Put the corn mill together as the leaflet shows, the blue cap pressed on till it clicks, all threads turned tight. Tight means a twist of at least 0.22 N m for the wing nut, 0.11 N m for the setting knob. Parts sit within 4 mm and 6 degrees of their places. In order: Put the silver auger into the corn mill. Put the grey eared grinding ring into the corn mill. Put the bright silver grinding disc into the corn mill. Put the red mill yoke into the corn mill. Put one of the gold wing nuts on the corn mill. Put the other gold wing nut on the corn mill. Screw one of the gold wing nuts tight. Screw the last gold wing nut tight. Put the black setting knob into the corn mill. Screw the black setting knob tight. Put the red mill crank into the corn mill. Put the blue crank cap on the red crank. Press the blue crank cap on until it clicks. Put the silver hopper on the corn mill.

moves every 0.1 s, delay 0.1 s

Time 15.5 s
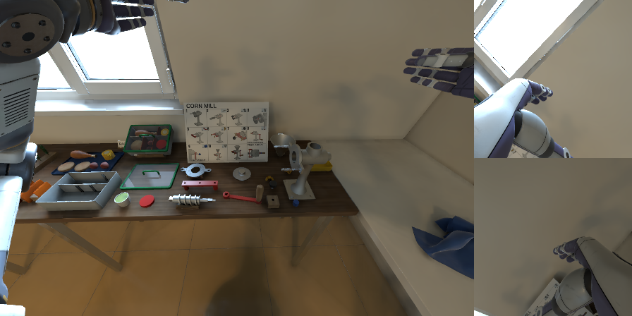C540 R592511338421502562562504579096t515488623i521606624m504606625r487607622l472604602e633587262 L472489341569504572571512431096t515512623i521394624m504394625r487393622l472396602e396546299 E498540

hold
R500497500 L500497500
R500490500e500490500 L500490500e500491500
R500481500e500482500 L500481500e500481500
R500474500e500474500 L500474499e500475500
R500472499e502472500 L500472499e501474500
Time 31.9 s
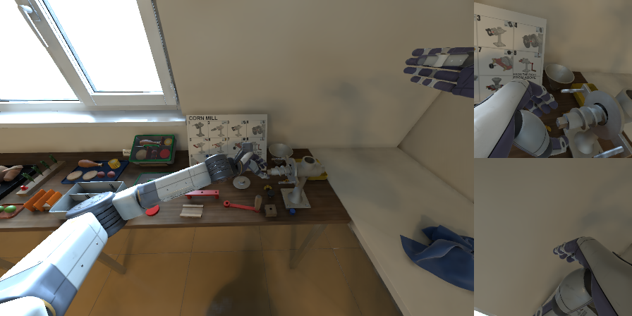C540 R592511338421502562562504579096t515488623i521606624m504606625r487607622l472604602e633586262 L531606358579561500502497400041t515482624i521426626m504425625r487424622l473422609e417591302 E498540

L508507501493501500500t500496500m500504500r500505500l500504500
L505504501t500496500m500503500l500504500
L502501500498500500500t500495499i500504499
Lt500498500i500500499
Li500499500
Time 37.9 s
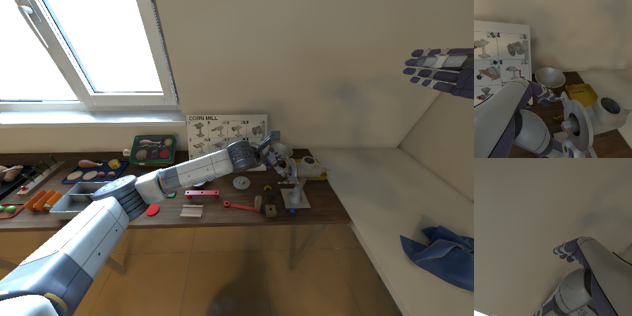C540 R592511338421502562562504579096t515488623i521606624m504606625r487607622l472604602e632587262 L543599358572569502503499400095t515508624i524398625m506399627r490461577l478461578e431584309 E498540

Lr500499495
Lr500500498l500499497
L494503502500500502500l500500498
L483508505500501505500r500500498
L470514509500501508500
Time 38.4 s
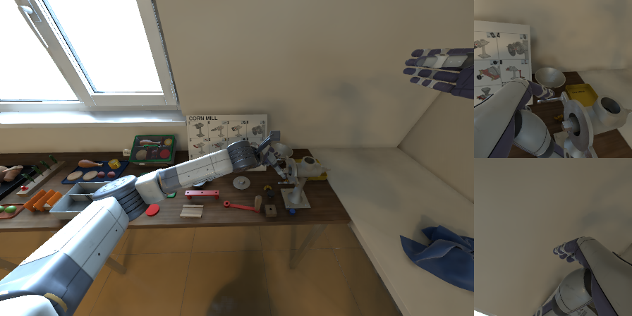C540 R592511338421502562562504579096t515488623i521606624m504606625r487607622l472604602e632587262 L541599359571571502503500400096t515512623i523398626m506394626r490460567l478461560e429583309 E498540

L459519512500501510500e472492496
L453522514500501512500e470490495
L450523516501501513500e470490493
L451523515501501513500e473492492
L452524515500501513500e476493492
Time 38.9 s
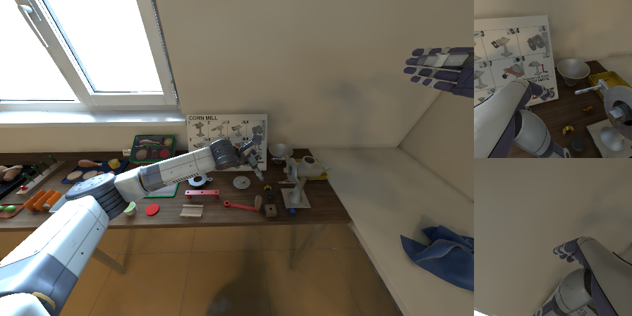C540 R592511338421502562562504579096t515488623i521606624m504606625r487607622l472604602e633587262 L520609365556583501501501400096t515512623i523398626m507394626r490460566l478461559e415579306 E498540

L452524515500501513500e479493493
L452523515500501513500
L452523515500502513500
L452523515500502513500
L452523515500501513500
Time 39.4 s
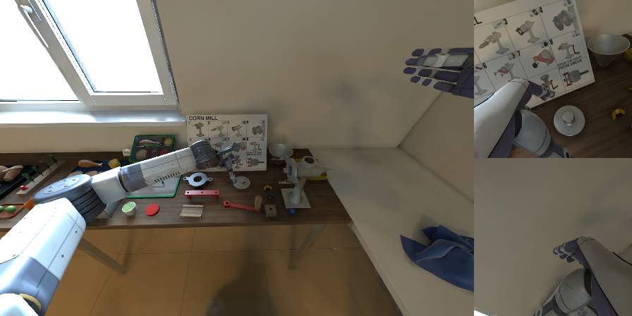C540 R592511338421502562562504579096t515488623i521606624m504606625r487607622l472604602e633586262 L495621372537593500498501400096t515512623i523398626m507394626r490460566l478461559e406577302 E498540

L452524514500501513500e487494494
L452523514500501513500
L452523515500501513500
L453524515501501513500
L453524515501501513500
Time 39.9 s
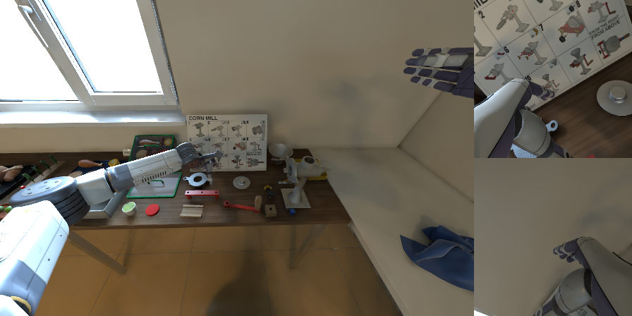C540 R592511338421502562562504579096t515488623i521606624m504606625r487607622l472604602e633586262 L471633379516599499496500400096t515512623i523398626m507394626r490460566l478461559e400575299 E498540

L457522513500501512500
L465517510500501509500e497497499
L478511506500500506500e498498499
L489505503
L498501501500500501500
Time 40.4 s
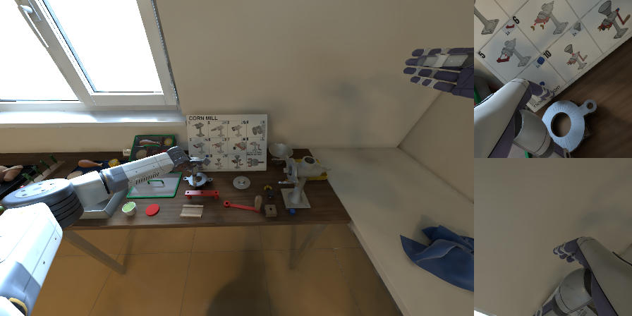C540 R592511338421502562562504579096t515488623i521606624m504606625r487607622l472604602e633587262 L453642384500600500495500400096t515512623i523398626m506394626r490460566l478461559e399575298 E498540

hold
hold
L501507501
L502514501
L502518500
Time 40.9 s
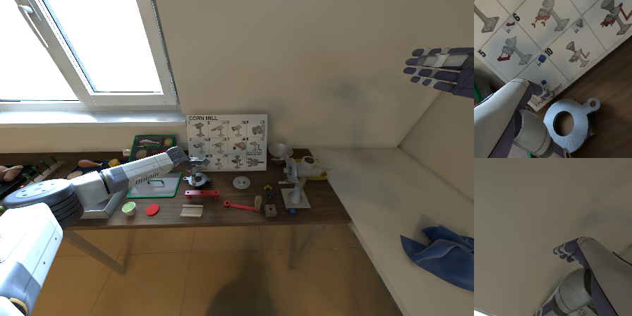C540 R592511338421502562562504579096t515488623i521606624m504606625r487607622l472604602e633586262 L453643385500600500495500400096t515512623i523398626m507394626r490460566l478461559e400577298 E498540

L501515500501500500500
L500509500
L500504500
hold
hold
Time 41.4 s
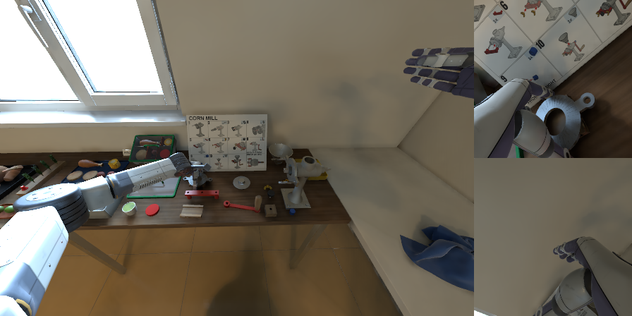C540 R592511338421502562562504579096t515488623i521606624m504606625r487607622l472604602e633586262 L453648385500600500495500400096t515512623i523398626m507394626r490460566l478461559e401579298 E498540

hold
Lt500496501i500502500m500505500
hold
Lt500495501m500504500
Lt500494501i501494499m500505500
Lt500499500
Lm500505500
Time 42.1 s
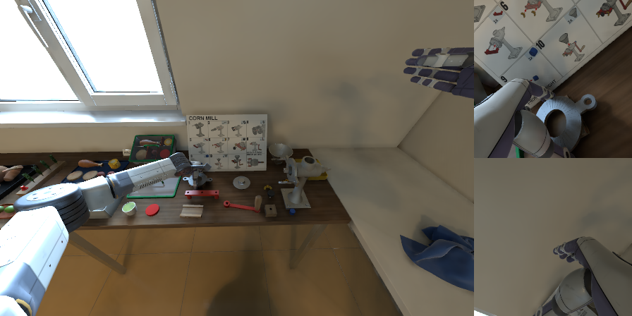C540 R592511338421502562562504579096t515488623i521606624m504606625r487607622l472604602e633586262 L453648385500600500495500400091t515506624i524399626m506401625r490460566l478461559e401579298 E498540

Lm500505500
Lt499498501i500502501m500500499
Lt500480503i499511503m500508500r500499499l501499499
Lt501460500i499521503m500517499r500500497l501500497
Lt502449495i498525502m499525497r500500497l501500497
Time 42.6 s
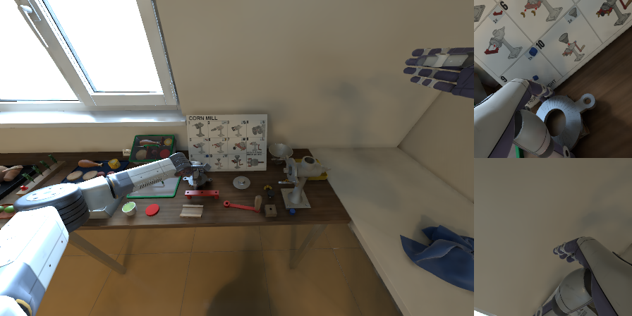C540 R592511338421502562562504579096t515488623i521606624m504606625r487607622l472604602e633586262 L453648385500600500495500400086t515503625i524402627m506403625r490460565l479461559e401579298 E498540

Lm499527497r500500497l501500497
L500496500m500528497r500500497l501499498
L500490500r500500497l500500498
L504483499498498498500r500500497l500500498
L510477497495495495500
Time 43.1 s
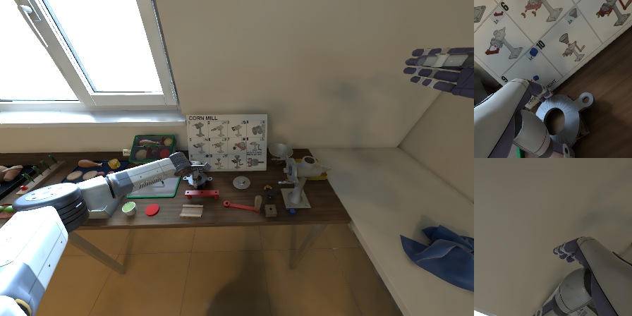C540 R592511338421502562562504579096t515488623i521606624m504606625r487607622l472604602e633586262 L454646385500600500495500400083t516501625i524403627m506403625r490460560l479460555e400578298 E498540

L516477495492492492500r500499497l500499498
L521480494490490490500e508491508
L523485493488489489500e511494509
L523487493488488489500t501453495r500499499l500499499e511496508
L522488493488488489500e511499507
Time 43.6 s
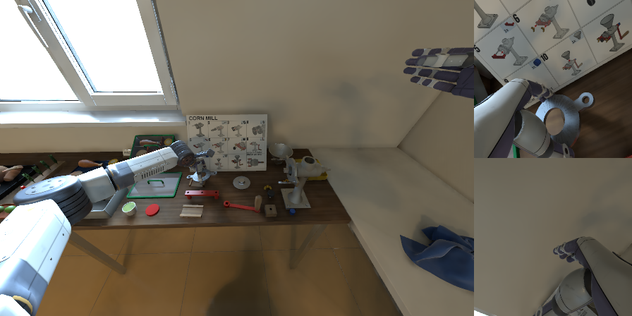C540 R592511338421502562562504579096t515488623i521606624m504606625r487607622l472604602e632587262 L463638382516598486509484402083t516501625i524403627m506403625r490459557l479459552e404575301 E498540

L523487492489488488500e510498507
L522488492488488489500r499499499l500499499
L522488492488488489500
L522488492488488489500
L523489491489488488500
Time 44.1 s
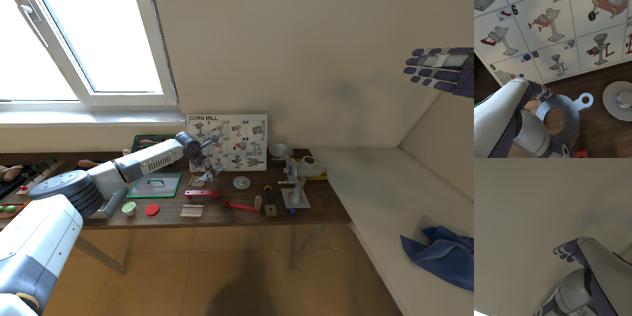C540 R592511338421502562562504579096t515488623i521606624m504606625r487607622l472604602e633586262 L475632377539588473524462411083t515501625i524403627m506403625r490458556l478458551e409575304 E498540

L523488491489488488500
L522489491488488489500
L522488492488488489500
L522489491488489489500
L523489491488489488500
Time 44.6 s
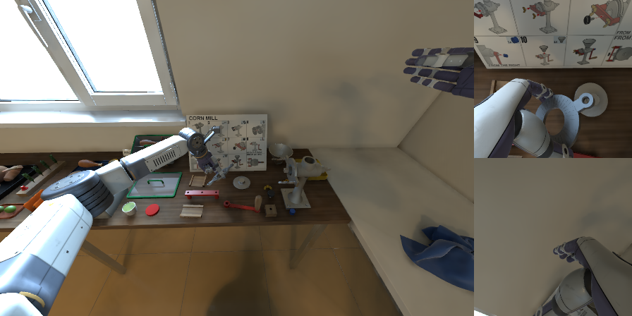C540 R592511338421502562562504579096t515488623i521606624m504606625r487607622l472604602e633586262 L487626373561572467531440426083t514501625i524403627m506403625r490458556l478458551e413577305 E498540

L523489490488488488500
L523489491489488488500
L522489491489488489500
L522490490488488489500e503504500
L523489490488488489500
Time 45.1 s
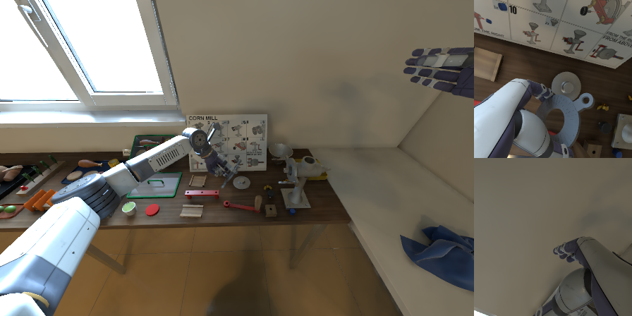C540 R592511338421502562562504579096t515488623i521606624m504606625r487607622l472604602e633586262 L499620368580552469531421447083t514501625i524403627m506403625r490458556l478458551e415580305 E498540

L524489490488488488500
L524489490489489488500
L523490489489489488500t503454495i498523501r500499500
L523489489489488489500
L523490489488488489500
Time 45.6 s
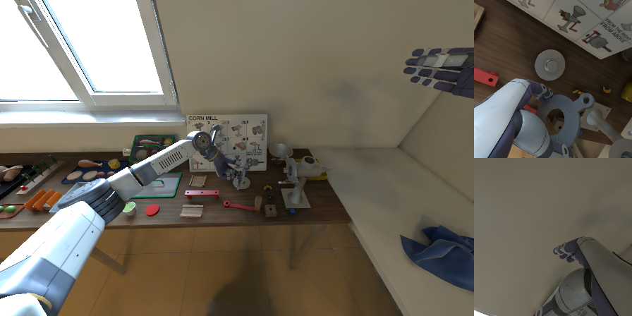C540 R592511338421502562562504579096t515488623i521606624m504606625r487607622l472604602e632587262 L511614364593529479522407469082t514501625i524403626m506403625r490458556l478458551e416585304 E498540

L524489490488488488500
L524490490488489488500
L524489489488489489500
L526489489489489489500
L529491491491490491500
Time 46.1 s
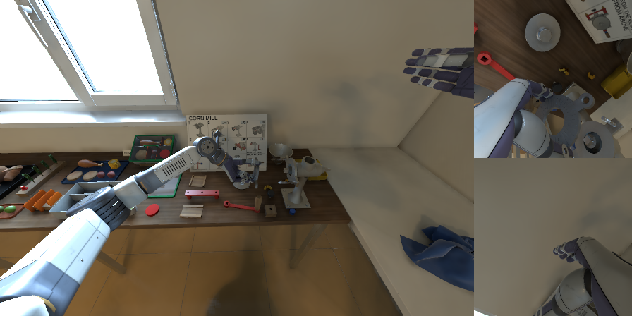C540 R592511338421502562562504579096t515488623i521606624m504606625r487607622l472604602e633587262 L524608359600508495507401493082t514501625i524403626m506403625r490457556l478458551e419590302 E498540

L527494494494493494500e511504502
L523496497497497497500e512500504
L514498500t504454495e509498504
hold
L501500500
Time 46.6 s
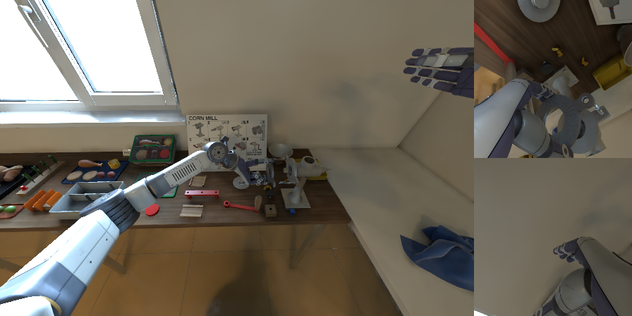C540 R592511338421502562562504579096t515488623i521606624m504606625r487607622l472604602e632586262 L534606358600500502500400500082t515501625i524403626m506403625r490457556l478458551e424591303 E498540

hold
hold
L503499501500502500500
L506499503499504500500
L508498503
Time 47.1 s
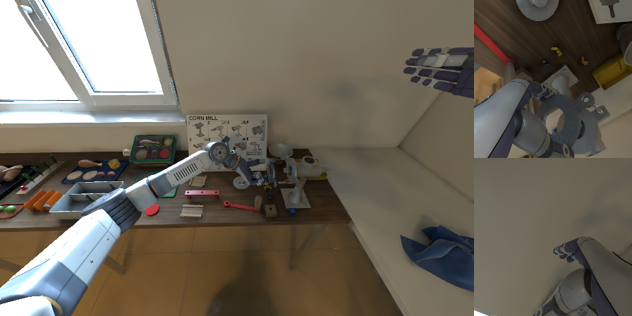C540 R592511338421502562562504579096t515488623i521606624m504606625r487607622l472604602e633586262 L535606358600500501500400500082t516501625i524403626m506403625r490457556l478458551e425591304 E498540

L508499501
L507499499
L508499499
L513499500
L519499501t502455495i497524502m501529497
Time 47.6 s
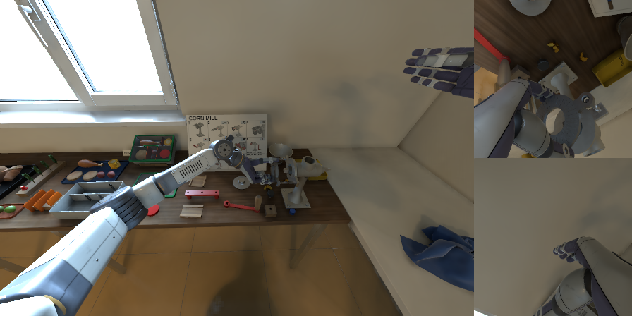C540 R592511338421502562562504579096t515488623i521606624m504606625r487607622l472604602e633586262 L539606358600500499500400501082t516501625i524403626m506403625r490457556l478458551e430591306 E498540

L522499501
L523499500
L522499500
L520499500
L514499500
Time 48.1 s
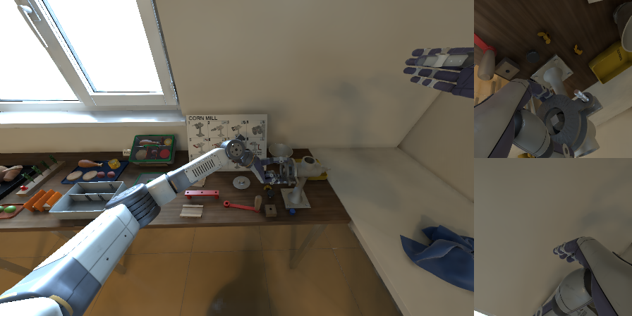C540 R592511338421502562562504579096t515488623i521606624m504606625r487607622l472604602e632586262 L550606359600500499500400501083t516501625i524403627m506403625r490457556l478458551e439590307 E498540

L508500499
hold
L503499499
hold
Lt501455495
hold
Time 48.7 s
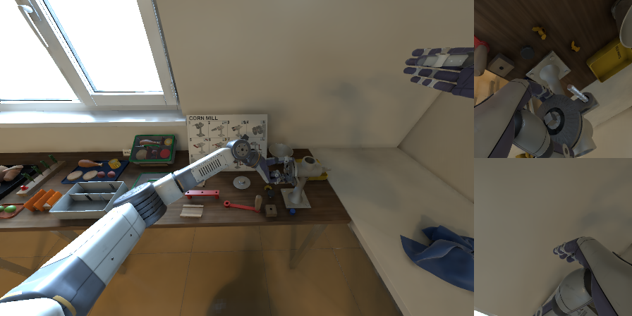C540 R592511338421502562562504579096t515488623i521606624m504606625r487607622l472604602e633586262 L552606359600500499500400501083t516501625i523403627m506403625r490457556l478458551e441590308 E498540

Lt500477501i499512502m500515500
Lt501500500i500501500m500501500
Lt500502500i500498500m500498500
Lt500503500i500497499m500496500
Lt500506499i500497499m500493500r500501502l500501501
Lt500507498i500497499m500493500r500503503l501503503
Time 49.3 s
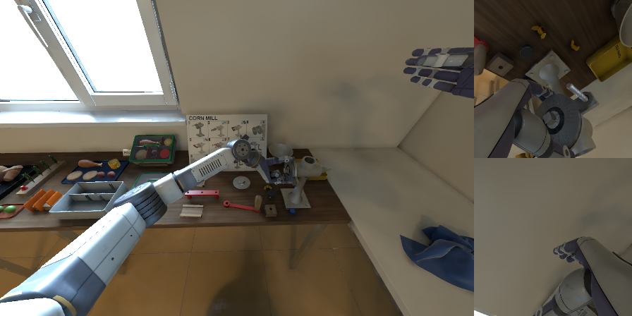C540 R592511338421502562562504579096t515488623i521606624m504606625r487607622l472604602e633586262 L553606359600500499500400501092t516505625i524398626m506398625r490457556l478458551e441590308 E498540

Li500496499m500496500r500502506l501502506
L501500499i500495498r500501504l500500504
Lt499502500m500501500l500500503
Li500499500r500500502l500500502
hold
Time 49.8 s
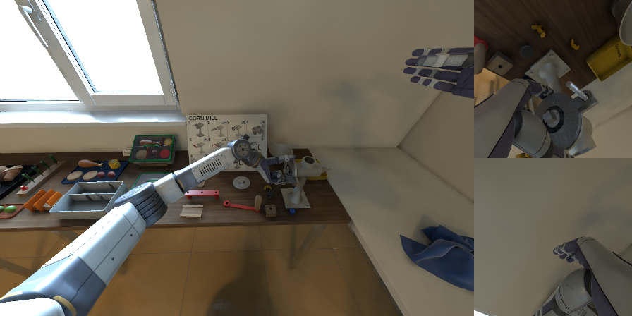C540 R592511338421502562562504579096t515488623i521606624m504606625r487607622l472604602e632586262 L553606359600500499500400501096t515512623i524393624m506393625r490460562l478460557e441590308 E498540

Li500501501r500500502l500500502
Lr500500502
Lr500500502l501500501
L496500500
L490500500r500500501l501501501
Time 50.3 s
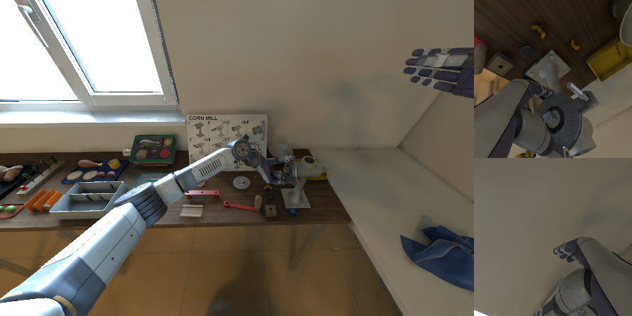C540 R592511338421502562562504579096t515488623i521606624m504606625r487607622l472604602e632586262 L553606359600500499500400501096t515512623i524396625m506394625r490460565l478460559e440590308 E498540

L485500500
L483500500
L487500500e488498499
hold
L499500500
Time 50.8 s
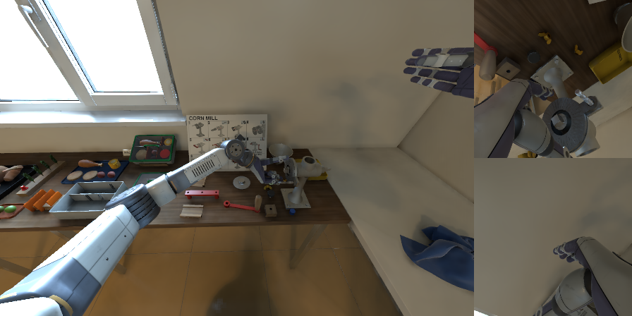C540 R592511338421502562562504579096t515488623i521606624m504606625r487607622l472604602e633587262 L546606359600500499500400501096t515512623i524396625m506394625r490460566l479461560e435590307 E498540

hold
hold
L496502502503502503500t500492502i500506501m500506500
L492505505506505507500t500486502i500512501m500512500
L489508508509507510500t500486501m500512500
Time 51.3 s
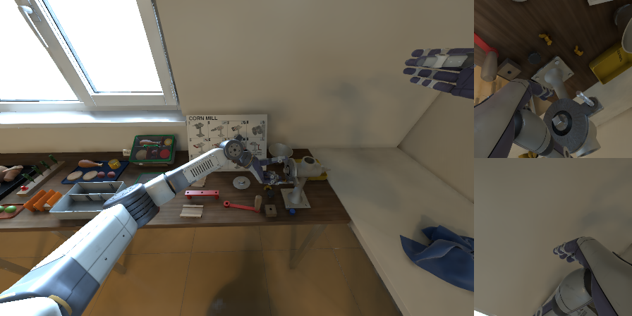C540 R592511338421502562562504579096t515488623i521606624m504606625r487607622l472604602e632587262 L546607359600502497502400499093t515508624i524401626m506397625r490460566l479461560e435589308 E498540

L487509510511509512500i500505498m500512500
L486510511512509513500i500507499m500512500
L485510511512509514500i500510500m500512500
L486511510512509514500t500498498i500512500m500511500
L486511510512510514500t500492499i500504500m500505500
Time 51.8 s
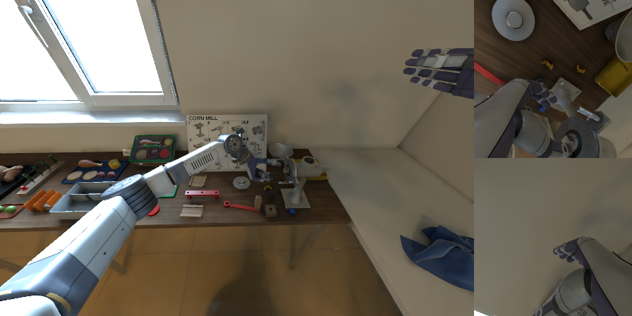C540 R592511338421502562562504579096t515488623i521606624m504606625r487607622l472604602e632587262 L539612363596525485521405478063t515496625i524416626m506418625r490460566l479461560e436582310 E498540

L487511510513510514500t500489500i500504500m500503500
L486511509513509514500t500496500i500504499m500504499
L486510509512509513500t501484498i499512498m500510497r500499498l500500498
L486510509512509513500t500497500i500502500m500502500r500499500l500500499
L487511509512509513500t501485498i500505500m500504500r500500498l500499498
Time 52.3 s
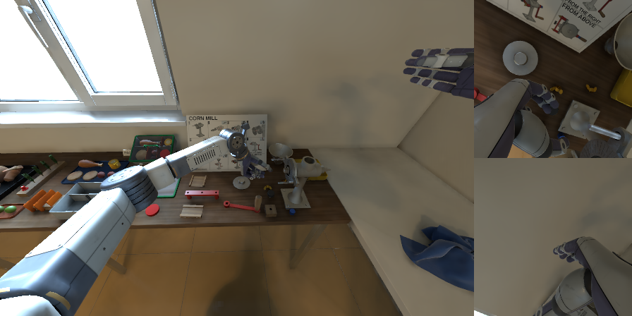C540 R592511338421502562562504579096t515488623i521606624m504606625r487607622l472604602e632587262 L531619368584550478536419454037t515480624i523428624m506428624r490460565l479461559e437577312 E498540

L487511510513510514500t500505501i501495501m500494502r500500501l500500501
L487511509512510514500
L487510509512509514500
L487511508512509513500
L487511508512509513500e500492502
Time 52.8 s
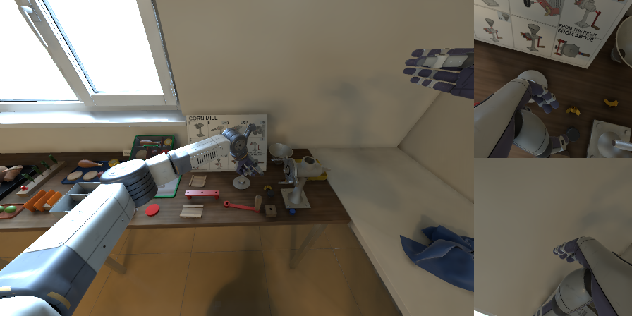C540 R592511338421502562562504579096t515488623i521606624m504606625r487607622l472604602e632587262 L524625373566572479544440433045t515483625i524423625m506423626r490459566l479461560e438573313 E498540

L487512508512509513500e500492502
L487511509513509514500e501492502
L487512508513510514500
L488511508512510514500
L487512508512509513500
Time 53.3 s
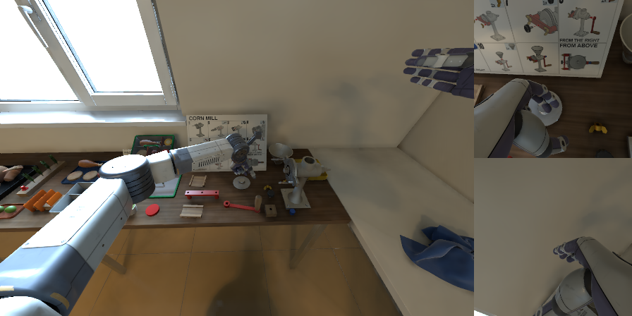C540 R592511338421502562562504579096t515488623i521606624m504606625r487607622l472604602e632587262 L517631377544589487542467415046t515484625i524423625m506422626r490459566l479461560e438570314 E498540

L487512508512509513500
L487513507512509513500
L488512507512509513500
L490510506510508511500
L492507505508506508500
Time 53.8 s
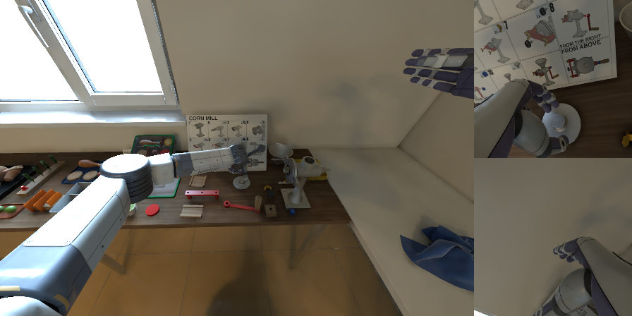C540 R592511338421502562562504579096t515488623i521606624m504606625r487607622l472604602e632587262 L510638381522598501532494405046t515484625i524423625m506422626r490459566l479461560e438570314 E498540

L496504502504503504500
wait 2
L500500500
hold
L500505501
L501514501e506505500
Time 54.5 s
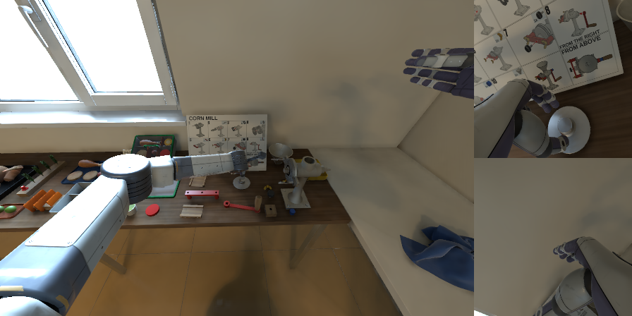C540 R592511338421502562562504579096t515488623i521606624m504606625r487607622l472604602e632587262 L508639382517598505528500404046t515484625i524423625m506422626r490459566l479461560e438570314 E498540

L502521501
L503522500
L502517500
L501509500
L500502501500499500500
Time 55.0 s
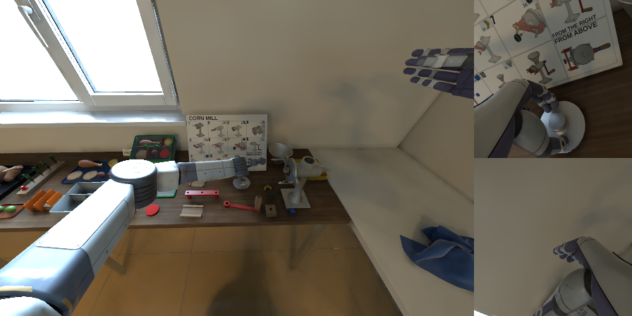C540 R592511338421502562562504579096t515488623i521606624m504606625r487607622l472604602e632587262 L509648382517598505528500404046t515484625i524423625m506422626r490459566l479461560e441575313 E498540

L500500500
hold
Lt500492500i500506500m500507500
Lt500486500i500512500m500513500
Lt500486500i500512500m500513500
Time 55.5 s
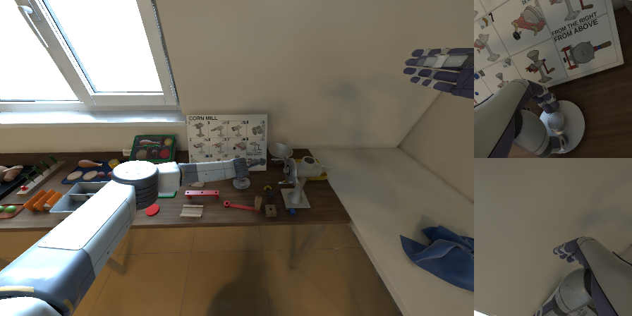C540 R592511338421502562562504579096t515488623i521606624m504606625r487607622l472604602e632587262 L509648383517598505529500404032t515477625i524429626m506429626r490459566l479461560e441575313 E498540

Lt500495499i499503499m500503499
Lt502480493i498507497m500507496r500500498l500500498
Lt504465484i498515494m500514492r500500497l501500497
L500499500t505460480i498520493m499519491r500500497
L500493500t504462481r500500497l501499497
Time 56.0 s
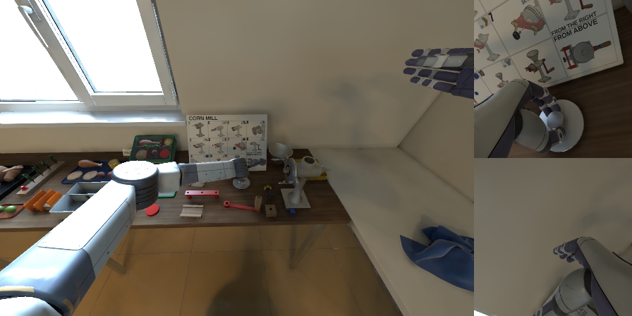C540 R592511338421502562562504579096t515488623i521606624m504606625r487607622l472604602e632587262 L509648382517598505529500404021t516470623i524433625m506433624r490460563l479461557e441575313 E498540

L500486500t504461481i496522492m499522490r500500497
L499473499498501496500r500500497l500500498
L497464497495503491500i497522492r500500497l500500498e476482501
L494459496493504486500t504462481m501520491l500499498e469481500
L494461495491504484500t503463482i498520493r500499497l500499498
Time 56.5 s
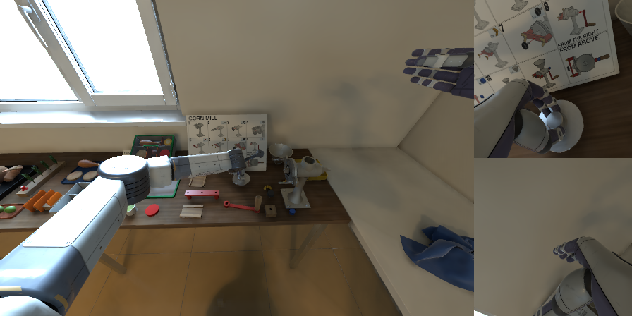C540 R592511338421502562562504579096t515488623i521606624m504606625r487607622l472604602e632587262 L508636381527596499526491404021t516470624i524434625m505433625r490460559l479460553e433569313 E498540

L494464494490504483500t503464483l500499498
L495467494490504483500t503466484i497518494m500519492
L495469494490504482500t504467485r500499499l500499499
L494471494490504482500t504468486i497517494m500518492
L494473493491504483500r499499499
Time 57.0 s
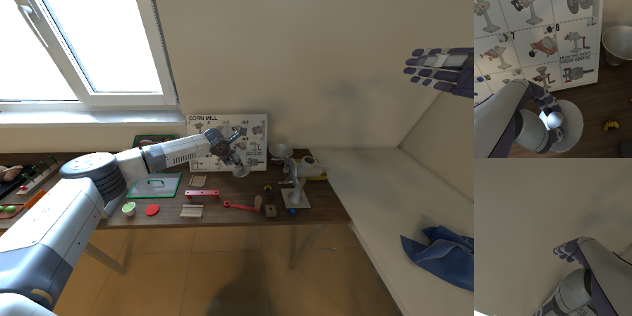C540 R592511338421502562562504579096t515488623i521606624m504606625r487607622l472604602e632586262 L506619378553582480513469406021t514470624i524435625m506433625r490458556l478458551e420567310 E498540

L494475494491504483500t504469487i497516494r499499499e483504493
L495477494490505483500t504470487e487505494
L495478494490505482500m499517493e489509494
L496480493490504482500i498516495e491512494
L496482493490504482500e493513494
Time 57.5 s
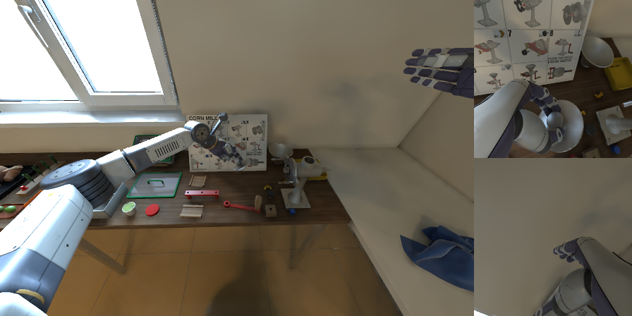C540 R592511338421502562562504579096t515488623i521606624m504606625r487607622l472604602e632587262 L505607374572559464495453412021t514470624i524435625m507433625r490457556l478458551e413571307 E498540

L496484493490504483500t505468486m499518492
L496486493490504483500
L496488494490504483500t505469487
L496490494490504482500
L497491493490505482500
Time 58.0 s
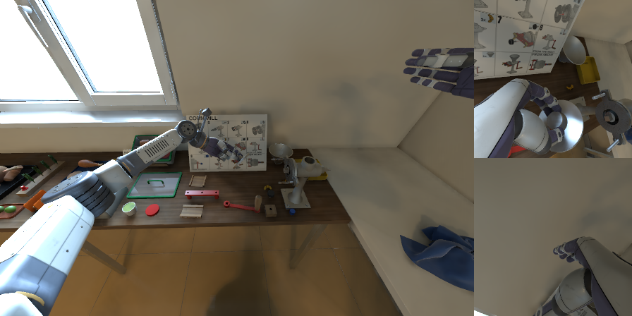C540 R592511338421502562562504579096t515488623i521606624m504606625r487607622l472604602e632587262 L503600370582529451474443422021t514470624i525435625m507433625r490457556l478458551e412579304 E498540

L497493492491505482500t506470488
L497494492491504482500
L497496493490504483500
L497498493490504483500t505470488i497515495m499517493
L498500492490504483500
